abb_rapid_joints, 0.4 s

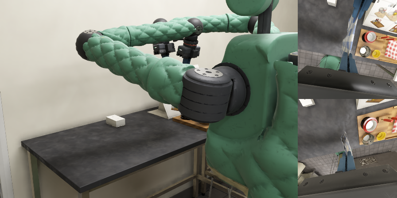R joints 117 45 -108 104 -61 96 -125, 711 -215 330, -24 -1 -97, 2 -100 0, 2. L joints 101 8 -82 109 89 -98 102, 589 -216 331, 24 0 -97, 1 -100 0, 3. Torso joints 677. Base. Camera -457 888 583, 74 -62 -25, -64 -77 -1
T_ROB_R: MoveAbsJ [116.8,45.4,-107.6,104.3,-60.8,95.6,-125.1], vmax, fine, tool0;
T_ROB_R: g_MoveTo 2.4;
T_ROB_L: MoveAbsJ [100.9,7.7,-82.0,109.0,89.3,-98.2,101.6], vmax, fine, tool0;
T_ROB_L: g_MoveTo 2.7;
Set_torso [677.1];
Set_base [0.0,0.0,0.0];

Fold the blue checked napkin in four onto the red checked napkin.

T_ROB_R: MoveAbsJ [116.8,45.4,-107.6,104.3,-60.8,95.5,-125.1], vmax, fine, tool0;
T_ROB_R: g_MoveTo 0.0;
T_ROB_L: MoveAbsJ [100.9,7.8,-81.9,109.1,89.3,-98.2,101.6], vmax, fine, tool0;
T_ROB_L: g_MoveTo 0.6;
Set_base [-3.6,-63.9,0.1];
